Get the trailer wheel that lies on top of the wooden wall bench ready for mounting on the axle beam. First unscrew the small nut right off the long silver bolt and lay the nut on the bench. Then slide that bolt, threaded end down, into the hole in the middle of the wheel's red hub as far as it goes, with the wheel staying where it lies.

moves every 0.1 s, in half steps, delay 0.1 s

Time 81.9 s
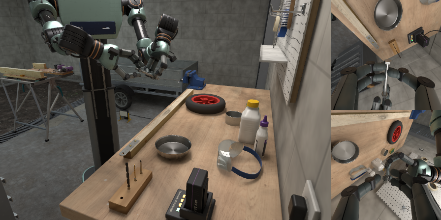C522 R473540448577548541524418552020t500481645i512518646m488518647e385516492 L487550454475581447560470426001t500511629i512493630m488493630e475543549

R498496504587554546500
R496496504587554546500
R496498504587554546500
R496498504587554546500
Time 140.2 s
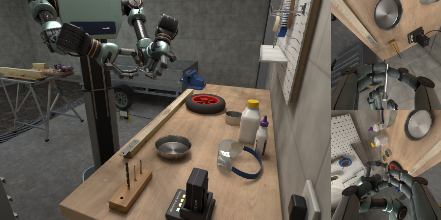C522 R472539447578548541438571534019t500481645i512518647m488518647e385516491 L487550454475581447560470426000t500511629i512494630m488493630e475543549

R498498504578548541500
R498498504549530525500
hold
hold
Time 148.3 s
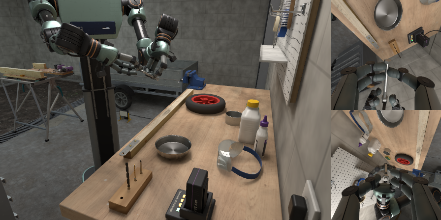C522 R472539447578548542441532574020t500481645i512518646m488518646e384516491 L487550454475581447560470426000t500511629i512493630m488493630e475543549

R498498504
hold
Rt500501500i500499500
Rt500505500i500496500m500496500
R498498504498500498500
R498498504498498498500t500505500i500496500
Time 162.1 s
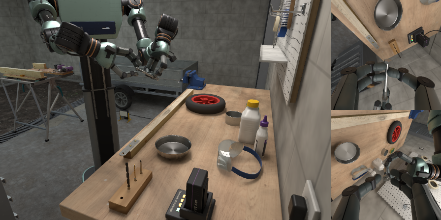C522 R471538446577548541525417550019t500481645i512517646m488518647e384516491 L487550454475581447560470426000t500511629i512493630m488493630e475543549

R496498504587554548500
R496496504587554548500
R498496504587554546500
R498498504585554546500
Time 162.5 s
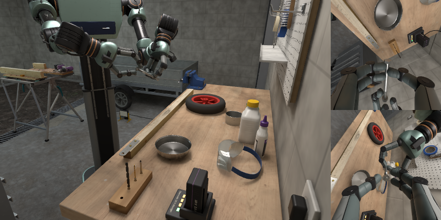C522 R471538446577548542561425475019t500481645i512517646m488518647e384516490 L487550454475581447560470426000t500511629i512493630m488493630e475543549

R496498504585554548500
R496498504587554548500
R498498504587554546500
R498498504587554546500
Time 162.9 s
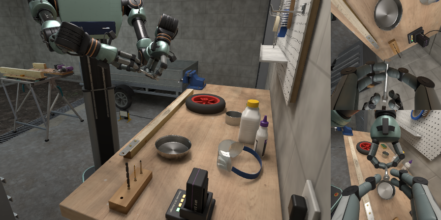C522 R471539446577548542555484418019t500481645i512517646m488518647e385515490 L487550454475581447560470426000t500511629i512493630m488493630e475543549

R496498504587554548500
R496496502587554548500
R498498504585554546500
R498498504589556548500
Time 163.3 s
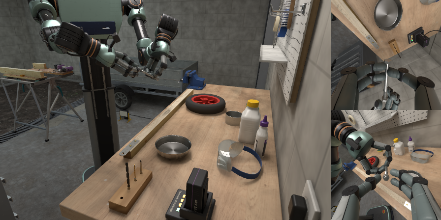C522 R471539446577548542512554417019t500481645i512517646m488518647e384515490 L487550454475581447560470426000t500511629i512493630m488493630e475543549

R498498504589556548500
R496496504587554546500
R496498504585554546500
R498498504585554548500
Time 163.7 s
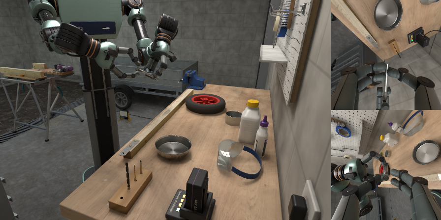C522 R471539446577548542461588473019t500481645i512517646m488518647e384515490 L487550454475581447560470426000t500511629i512493630m488493630e475543549

R498496504587554548500
R498496504587554546500
R496498504587554546500
R496498504587554548500
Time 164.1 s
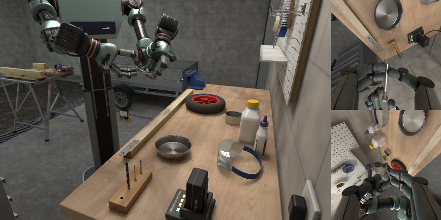C522 R471539446577547542437561548019t500481645i512517646m488518647e384516490 L487550454475581447560470426000t500511629i512493630m488493630e475543549

R498496504572544539500
R498496504537524518500
R498498504510506505500
hold
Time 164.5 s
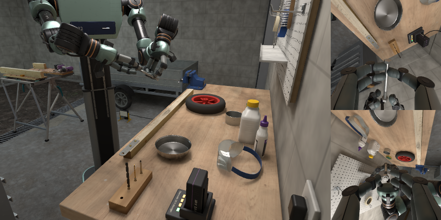C522 R471539446578547542441529576019t500481645i512517646m488518647e384516490 L487550454475581447560470426000t500511629i512493630m488493630e475543549

hold
R496496504498500500500t500504500i500496500m500495500
hold
R498496504496498498500t500504500i500496500m500495500
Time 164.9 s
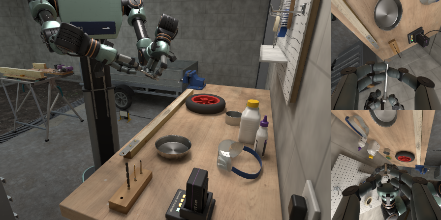C522 R471538446577548541441530575014t500484645i512515646m488515647e384516491 L487550454475581447560470426000t500511629i512494630m488493630e475543549

Ri500496500m500495500
Rt500499500i500496500m500495500
R498498504498498500500i500496500m500495500
Ri500495500m500495500
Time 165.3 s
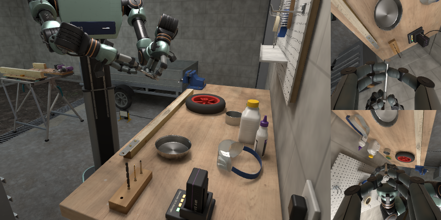C522 R471538446577548542440532574009t500484645i512511646m488509647e384516490 L487550454475581447560470426000t500511629i512494630m488493630e475543549

R496498504496498498500i500495500m500495500
R496498504492496495500i500495500
R496498504487492491500t500502499i500499499m500498499
R498496504457474477500t500506498i500498498m500497498
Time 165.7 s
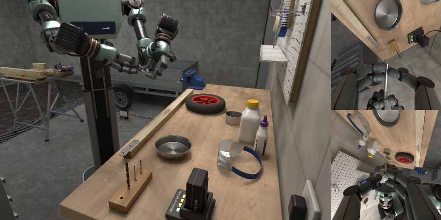C522 R471538446577547542439538569006t500483645i512507647m488506647e384516490 L487550454475581447560470426000t500511629i512493630m488494630e475543549

R498498504428456461500t500509497i500496497m500495497
R498496504415450454500t500510496i500494497m500494497
R496496504413448452500i500493497m500494497
R496498504411446452500
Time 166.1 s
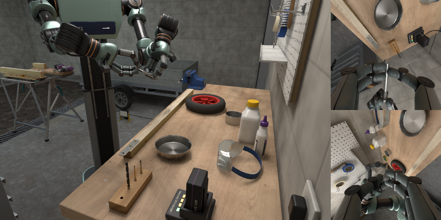C522 R471538446578547541444583510001t500487644i512507646m488504645e384516491 L487550454475581447560470426000t500511629i512494630m488493630e475543549

R496498502413446454500i500492497m500495498
R496498502411446454500
R496496504413448452500
R496496504411446452500
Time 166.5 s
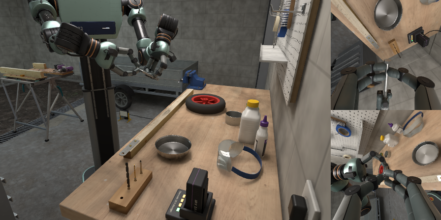C522 R471538446578547541486577438001t500487644i512507646m488504645e384516491 L487550454475581447560470426000t500511629i512494630m488493630e475543549

R496496504413446454500
R496496504415446454500
R496498504413446452500
R496498502411446452500
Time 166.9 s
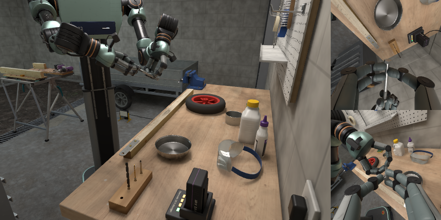C522 R471538446577547542538519409001t500487644i512507646m488504645e384516490 L487550454475581447560470426000t500511629i512494630m488493630e475543549

R496496502413448452500
R496496504415448452500
R496496504413446454500
R496496504411446454500
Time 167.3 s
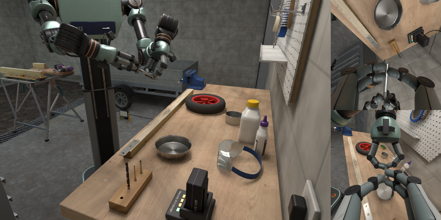C522 R471538446578547542563448442001t500487644i512507646m488504645e384516490 L487550454475581447560470426000t500511629i512494630m488493630e475543549

R498496504411446452500
R498498504413446452500
R496496504413446454500
R496496504411446454500
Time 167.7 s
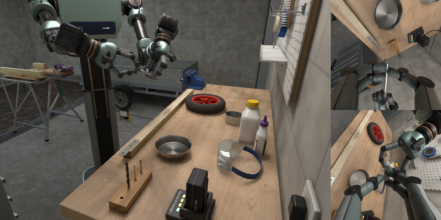C522 R471538446577547542545412516001t500487644i512506646m488504645e384516490 L487550455475581447560470426000t500511629i512494630m488493630e475543549

R496498504413448452500
R496498504415448452500
R496498504413448454500
R496496504411446454500
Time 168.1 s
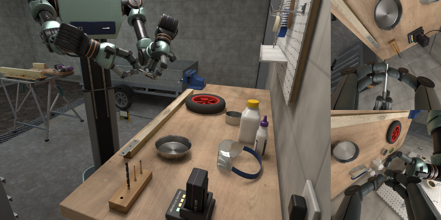C522 R471538446578547542497437578001t500487644i512506646m488504645e384516491 L487550455475581447560470426000t500511629i512494630m488493630e475543549

R496496504413446454500
R496498502413446454500
R496498502438462468500
R496496504475486486500 Li500512492m500513490
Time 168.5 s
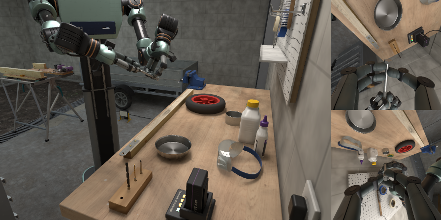C522 R471538446577548542454496589001t500487644i512506646m488504645e384516490 L487550454475581447560470426000t500511629i512494630m488493630e475543549

hold
Rm500497499
R496498504500500500500t500504499i500495498m500499500
Rt500502499i500498499
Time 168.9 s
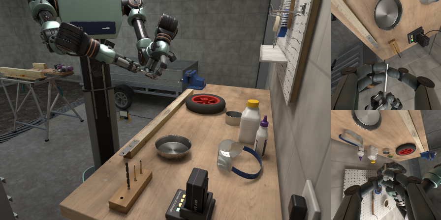C522 R471538446577548542453499588001t500487644i512506646m488504646e384516491 L487550454475581447560470426000t500511629i512494630m488493630e475543549

R498498502502500500500t500499500i500501500m500500499
R498498502504502502500t500499500i500502500m500501500
Rt500498500i500503500m500503500
R496496504506504502500t500496500i500504500m500504500
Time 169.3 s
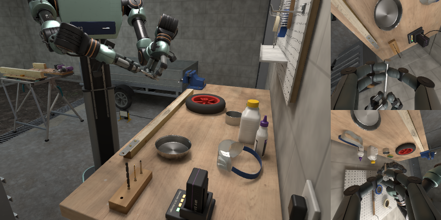C522 R471538446577548542454497589005t500485645i512508646m488505646e384516490 L487550454475581447560470426000t500511629i512494630m488493630e475543549

R496496506512508507500t500494500i500509500m500512500
R496498504535522518500t500496500m500514500
R498498504566540534500t500499501m500509501
R498498504583552543500t500502501i500503501
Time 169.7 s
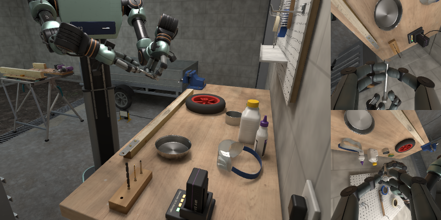C522 R471538446577548542472466590020t500480645i512516646m488518646e384516490 L487550455475581447560470426000t500511629i512493630m488493630e475543549

R498496504587554548500
R498498504589554548500t500501500
R498496504587552546500
R496498504587554546500
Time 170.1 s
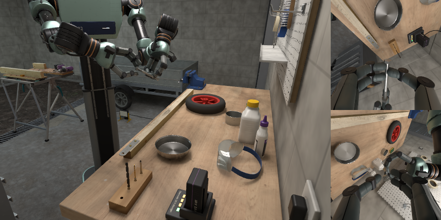C522 R471538446577548542524417550019t500481646i512518647m488518647e384516490 L487550454475581447560470426000t500511629i512493630m488493630e475543549

R496496504587554548500
R496498504587554546500
R498498504587554546500
R498498504587554546500
